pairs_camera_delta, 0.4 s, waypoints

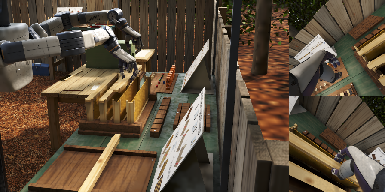R -77 -91 1673, 0 96 28, 98 5 -17, 22, tips 15 28 124, 23 64 125, 6 64 125, -10 43 56, -22 42 51. L -61 -253 1974, 0 95 31, -98 -5 17, 21, tips 15 -29 125, 24 -65 125, 7 -65 125, -10 -40 65, -21 -39 60. Base. Camera 603, 0 -95 -30

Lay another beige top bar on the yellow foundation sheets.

R: position x=+0 y=-1 z=+2 rotation rx=+0.2 ry=+0.0 rz=-0.2 grip=-14 thumb thumb_x=+3 thumb_y=+21 thumb_z=-7 index index_x=-1 index_y=-10 index_z=-4 middle middle_x=+0 middle_y=-11 middle_z=-5 ring ring_x=+0 ring_y=+0 ring_z=+0 little little_x=+1 little_y=-1 little_z=+2 | L: position x=+0 y=+1 z=+0 grip=-1 thumb thumb_x=+0 thumb_y=+0 thumb_z=+0 index index_x=+0 index_y=+0 index_z=+0 ring ring_x=+0 ring_y=+0 ring_z=-1 little little_x=+1 little_y=+0 little_z=-1 | base forward=+1 left=+0 turn_left=+0.0
